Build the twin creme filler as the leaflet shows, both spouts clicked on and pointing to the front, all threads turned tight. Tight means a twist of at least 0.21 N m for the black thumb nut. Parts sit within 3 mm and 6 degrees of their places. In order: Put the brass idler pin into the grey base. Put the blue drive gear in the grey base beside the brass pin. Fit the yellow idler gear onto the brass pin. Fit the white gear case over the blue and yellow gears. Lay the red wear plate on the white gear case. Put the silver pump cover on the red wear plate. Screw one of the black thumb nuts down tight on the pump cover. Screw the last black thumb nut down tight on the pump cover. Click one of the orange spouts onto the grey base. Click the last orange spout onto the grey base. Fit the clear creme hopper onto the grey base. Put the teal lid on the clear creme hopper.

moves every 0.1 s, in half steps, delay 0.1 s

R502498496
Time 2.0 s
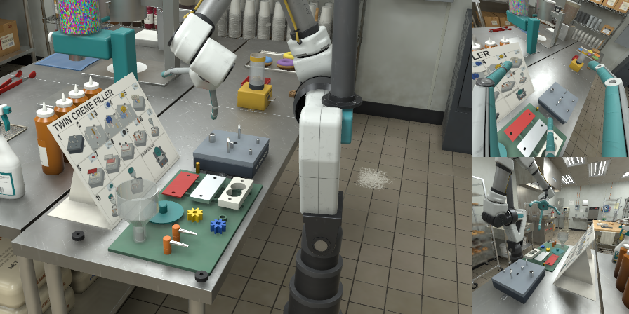C527 R481619590484546587598520507175t500404700i583548700m417548700e523533592

B495501500
B482505500
B467509500
B460512500
B462511500
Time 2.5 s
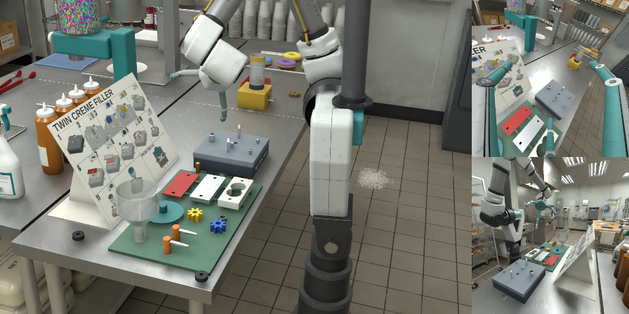C527 R492619585484546587598520507175t500404700i583548700m417548700e534533586

B474508500
B489505500
B497512500
B497527501
B494543501
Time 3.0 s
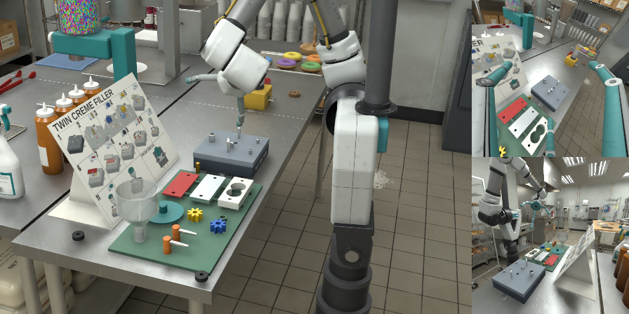C527 R498620579484547587598520507175t500404700i583548700m417548700e540534578

B492552501
B491551501
B492541500
B495524500
hold
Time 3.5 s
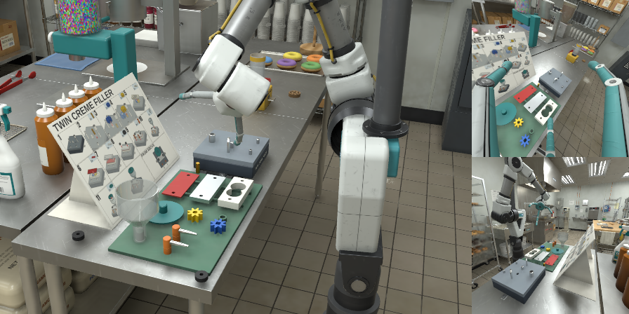C527 R496619548484545588598520508175t500404700i583548700m417548700e539534554

hold
hold
hold
hold
hold
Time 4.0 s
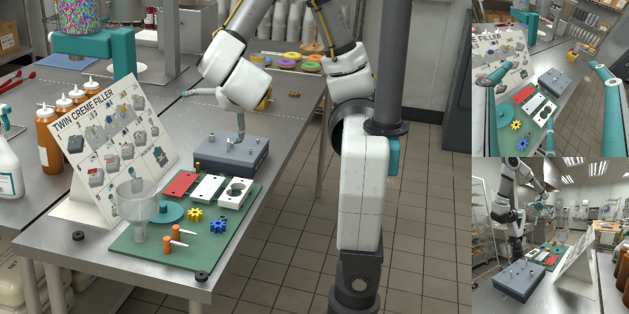C527 R498619555484547587598520507175t500404700i583548700m417548700e540533557

hold
hold
hold
hold
R500490512494492499500t500501500i499499500m501499500 B500500500
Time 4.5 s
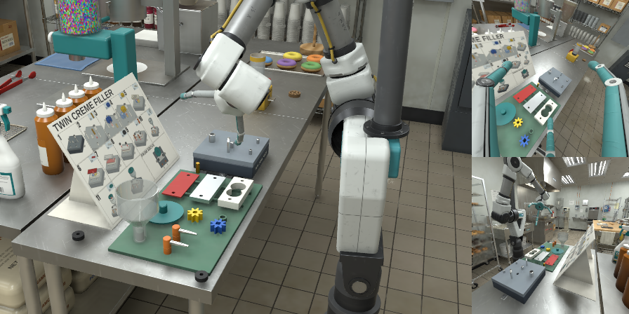C527 R497619553484546587598520507175t500404700i583548700m417548700e539534555

R497480523486482497500t500507500i494497500m506497500
R494468540478470495500t500512500i490494500m510494500
R492460553473462495500t500511500i490495500m510495500
R490456561472456496500t500506501i493496502m507496502e560536695
R488454564471452498500t500524503i469482503m531482503e563562707
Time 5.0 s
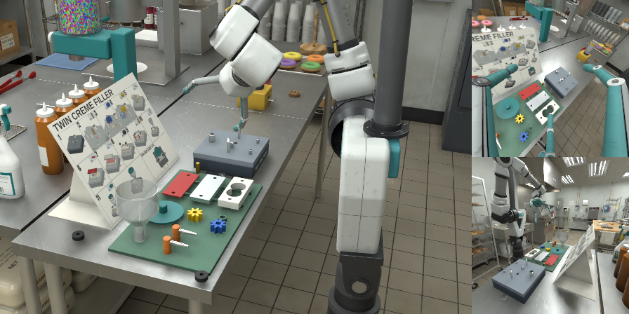C527 R494614560469559575595519524152t500417700i571541700m429541700e549534580

R487454566475448500500t500503500i497498500m503498500
R487456566478448502500t500518500i478487500m523487500e571604696
R490456565481446506500t500488498i516509497m484509497e562632687
R489456562484446509500t500490498e556654674
R487458566486448513500m482510497e561666656
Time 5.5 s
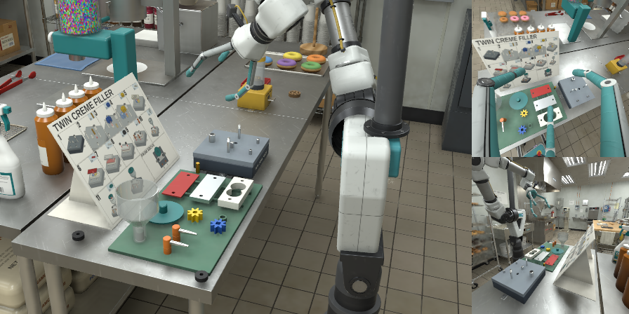C527 R490606572445568548580527554138t500422700i565537701m435537701e562556620

R488460564487450516500e563670632
R491466554491458516500e559650601
R493472542495468513500e548622571
R495482522497480510500
hold
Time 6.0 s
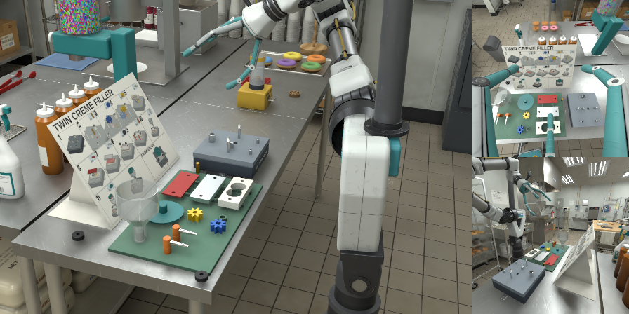C527 R487600582428565525559538571149t500419699i570540700m430540699e572583639

R501494498501496503500
hold
R502498496
hold
hold
hold
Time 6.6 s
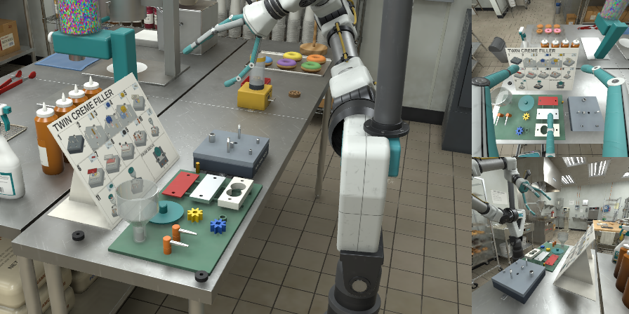C527 R486600582427564524558538572149t500419699i570540700m430540699e573584639

R504496493
hold
hold
hold
R502498496
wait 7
R497524505501496489500t500506500i497498500m505497500
R491554516503492479500t500511500i492495500m510495500
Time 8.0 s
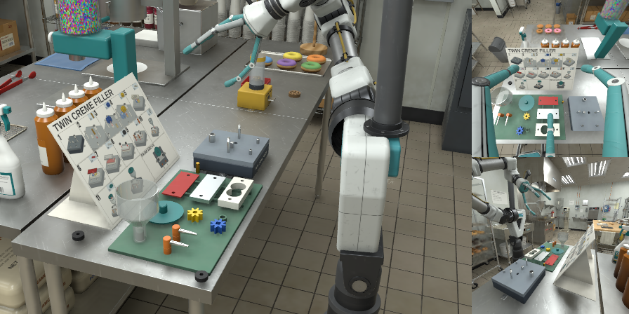C527 R487600582428565524558538572146t500420699i569540700m431540699e573584639

R483594532504486463500t500513500i490495500m511494500
R476624544503480454500t500513500i490495500m511494500
R475646550502476446500t500513500i490495500m511494500e503574524
R473656554501474444500t500513500i490494500m511494500e505564521
R473658554499472443500t500513500i490494500m511494500e496558516
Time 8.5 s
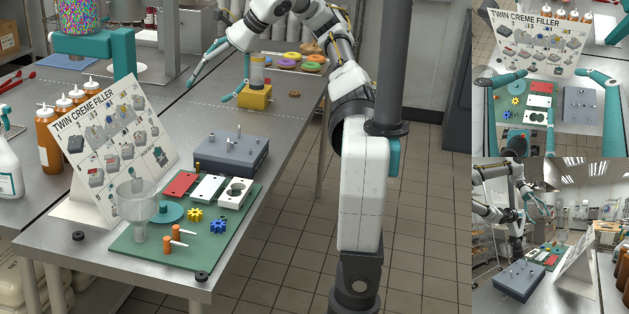C527 R483626590449584517556518581105t500443699i553531700m449530699e571595643

R472660555497470443500t500512500i490494500m511493500e487552511
R470660554494468444500t500512500i490494500m510494500
R471662557493468446500t500512500i490494500m510494500
R473660554492468448500t500512500i490494500m510494500
R473654549490470451500t500512500i490494500m510494500
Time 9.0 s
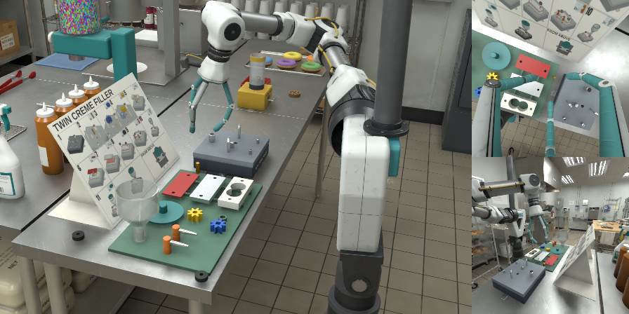C527 R479660601484599505541502591066t500463699i537521700m466520699e565604644

R480630537492478464500t500512500i489494500m510494500e456522497
R488598523495486479500t500512500i489494500m510494500e476514498
R497558510t500505500i489494500m510494500e491510500
R502528501t500505500i490494500m504498500
Ri495497500m504498500
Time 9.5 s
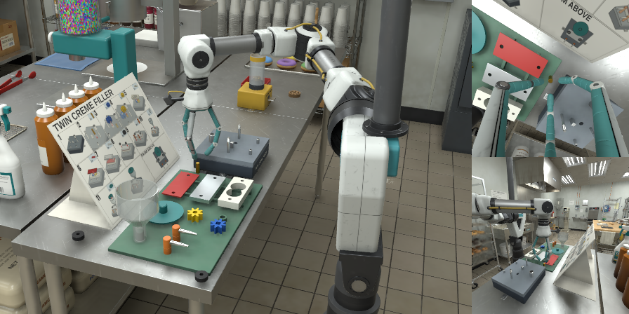C527 R478680607500600500531500595033t500478699i520512700m480511699e558606644

R502504496500500500500t500505499i495497498m506497499
Rt500516495i481489492m521487493
Rt500501500i497498500m502499500
Rt500495502i505503502m494503502
hold
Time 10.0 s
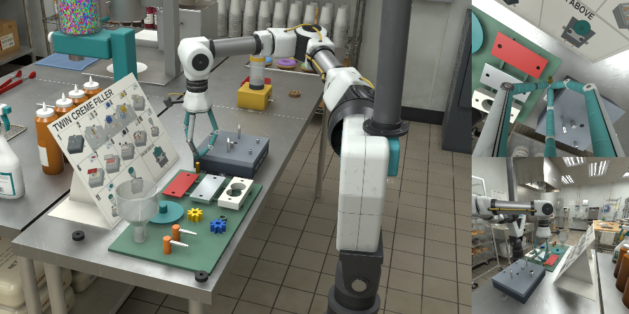C527 R478681606500600500531500595017t500484699i512507698m487507698e558607644

hold
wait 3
R503496499
hold
hold
hold
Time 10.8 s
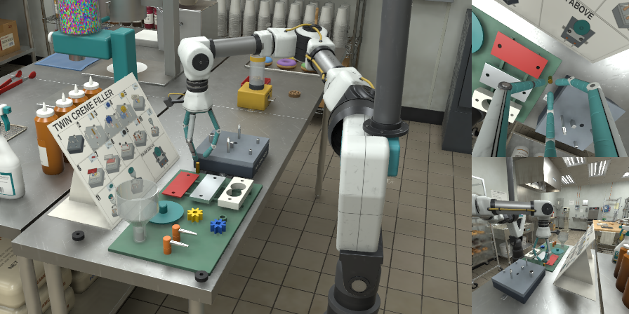C527 R478681607500600500531500595025t500481700i516510699m483510699e558607644

hold
R499512497
R499530497
R499540497
R499538497
R502524496
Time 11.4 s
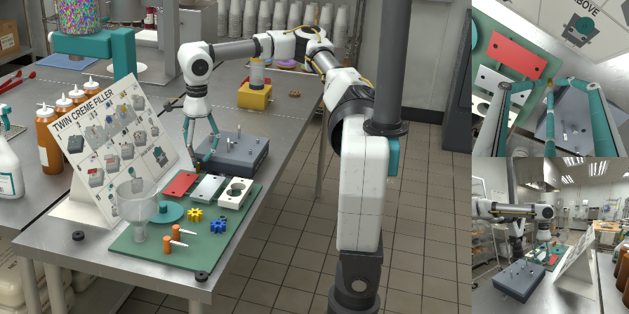C527 R477686607500600500531500595025t500481700i516510699m483510699e558608644

R502512496
hold
Rt500503500i499499501m502499500
Rt500505500i497498501m504498500
Rt500505500i496498500
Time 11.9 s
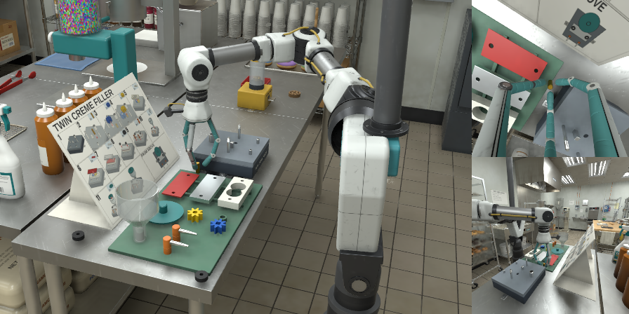C527 R477688607500600500531500595021t500484700i516509700m485509699e557609644

Rt500505500i495497500m504498500
Rt500505500i495497500m504498500
Rt500505500i496497500m504498500
Rt500505500i495497500m504498500
Rt500501499i498499499m501499499
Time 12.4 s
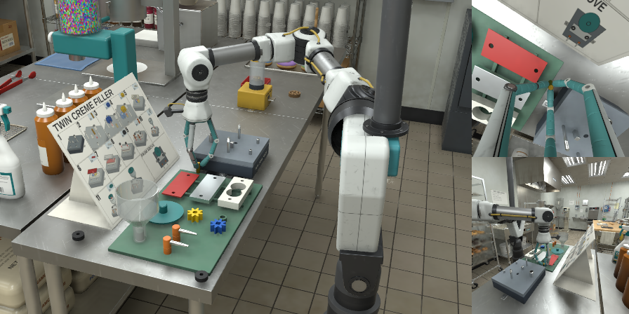C527 R477688607500600500531500595009t500490700i510506700m490506700e557609644

Rt500505498i492496497m507496497
Rt500508496i488493494m511493495
Ri489494495m510494496
hold
Rt500507498i490494496
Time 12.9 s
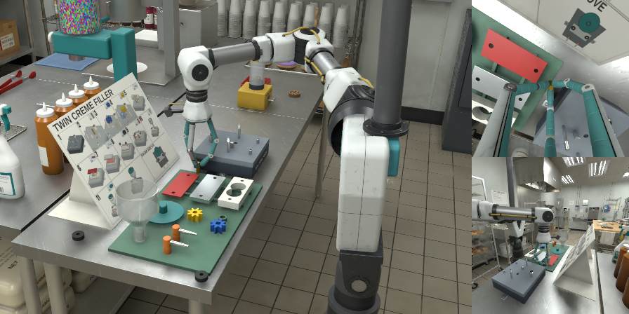C527 R477688607500600500531500595007t500491699i509505699m490506699e557609644

hold
hold
R501474498
R504448500
R517418514499508502500
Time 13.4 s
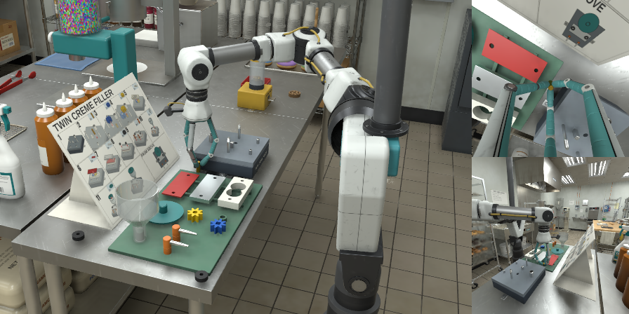C527 R477686607500600500531500595007t500491699i509505699m490506699e558608644

R535404533499518502500
R561414560500532500500
R583432582500542500500
R597450598501550498500
R603464604501554498500
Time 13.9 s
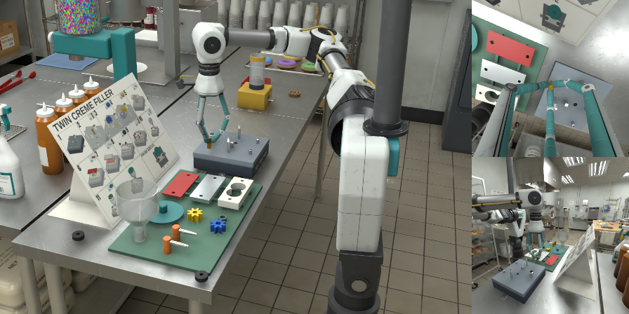C527 R489670619499600499551501586007t500491699i509505699m490506699e573611646

R597486598501552498500
R586510585501548498500
R561532559501532498500
R536542531501518498500
R515534510
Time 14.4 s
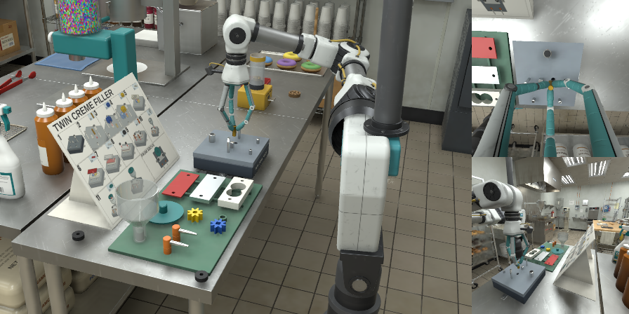C527 R505672635500600499574501568007t500491699i509505699m490506699e591621646

R504520500
R501508498
hold
hold
hold
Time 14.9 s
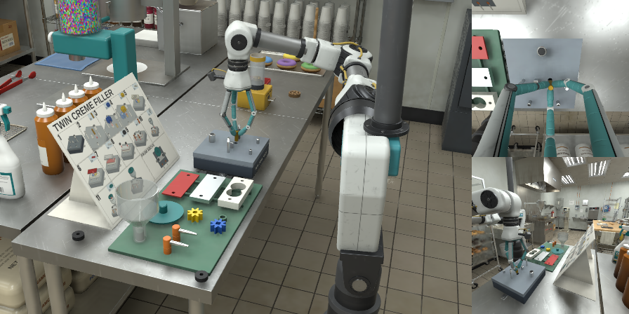C527 R505676636500600500574500567007t500491699i509505699m490506699e592622646

R502498496
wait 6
Ri489495496m511495496
R497498496503502499500
R495498493506502497500
R493500492507502495500
R495502493
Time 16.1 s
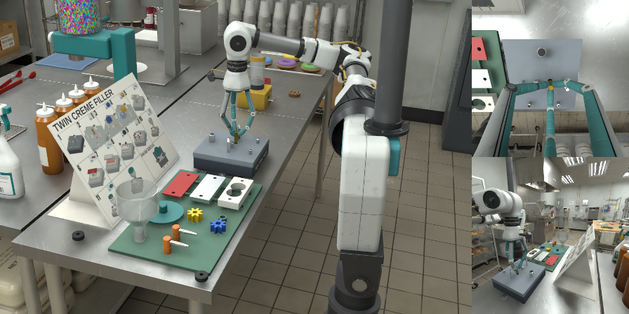C527 R505676635502600502575497566007t500492699i509506699m490506699e590621646

R498506495
R501508498
R502510496
R501510498
R502510496
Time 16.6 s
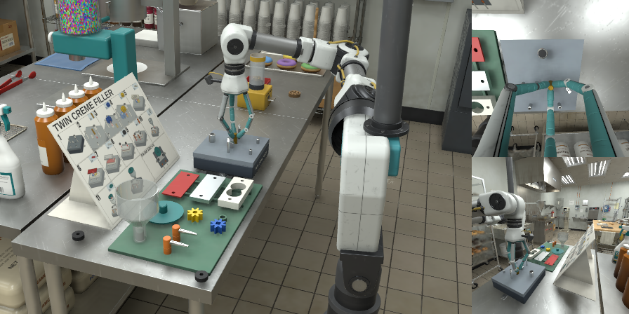C527 R504678635503600503575496566007t500492699i509506699m490506699e589621646

R502510496
R502510496
R502510496
R501510498
R501510498
